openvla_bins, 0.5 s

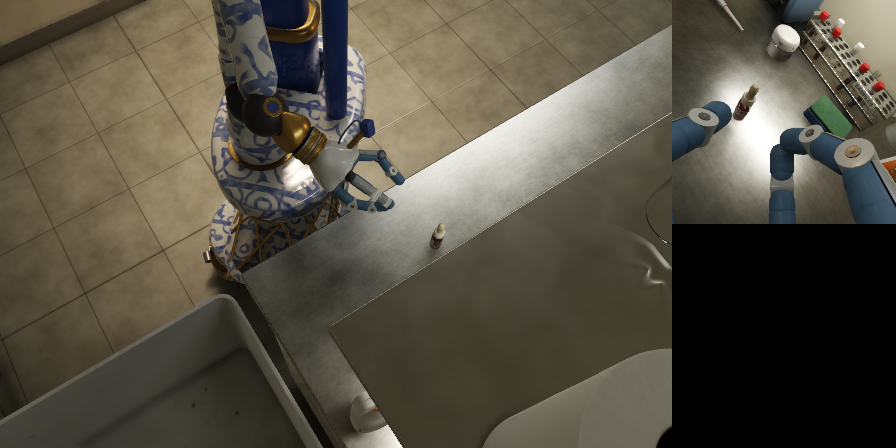R 85 -37 1011, 78 55 30, -42 81 -40, 26, tips 0 -51 147, 6 2 144, -6 2 144. Camera 1065, -1 -42 -91

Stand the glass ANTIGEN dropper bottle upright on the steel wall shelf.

160 146 150 128 139 124 21 128 128 128 128 128 128 128 128 128
